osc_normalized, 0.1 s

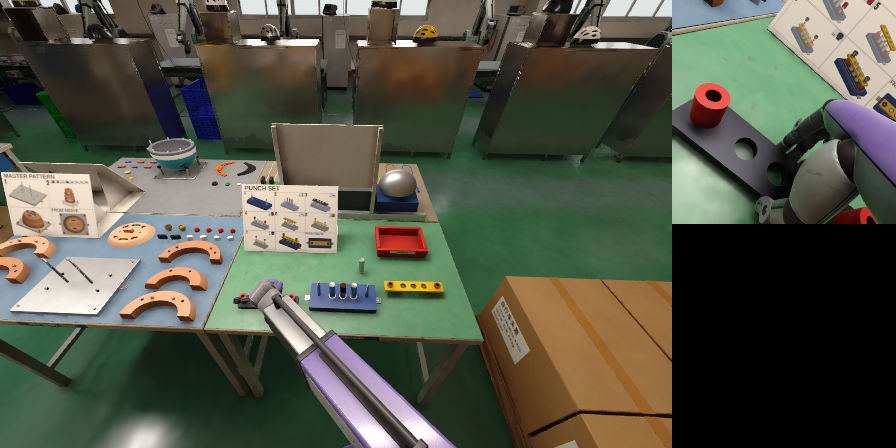R 554 535 19, -2 7 -100, 97 25 0, 47, tips 15 14 122, 21 76 123, 4 75 123, -13 73 119, -28 70 108. Base. Camera 39 188 894, 74 13 -66, 17 -98 0

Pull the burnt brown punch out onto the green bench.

[-0.002, -0.001, -0.005, 0.000, 0.000, 0.000, 0.20, 0.000, -0.063, 0.013, 0.000, 0.041, 0.003, -0.003, 0.023, 0.003, 0.000, 0.013, 0.000, 0.000, 0.000, 0.000, 0.000, 0.000, 0.000]
